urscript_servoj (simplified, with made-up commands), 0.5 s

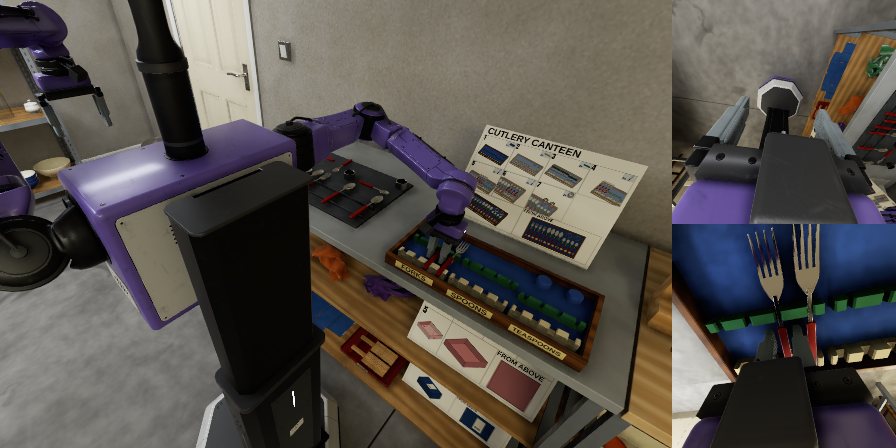R joints 84 83 -72 114 124 -96 -78, -243 -471 894, 1 0 -100, -100 -1 -1, 25. L joints 146 2 41 71 8 -100 69, 523 39 1182, 0 0 -100, 0 -100 0, 94. Torso joints 760. Base. Camera -465 210 1486, 52 -60 -60, -74 -67 3
right: servoj([1.4641, 1.4404, -1.2640, 1.9826, 2.1693, -1.6750, -1.3677])
right: rq_move(188)
left: servoj([2.5458, 0.0326, 0.7176, 1.2421, 0.1368, -1.7499, 1.2030])
left: rq_move(0)
set_torso([0.760])
set_base([0.000, 0.000, 0.0000])

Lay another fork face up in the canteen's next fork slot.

right: servoj([1.4397, 1.3775, -1.3310, 2.0293, 2.2006, -1.7950, -1.2940])
left: servoj([2.5443, 0.0320, 0.7174, 1.2401, 0.1370, -1.7506, 1.2026])
set_base([0.000, 0.000, -0.0002])
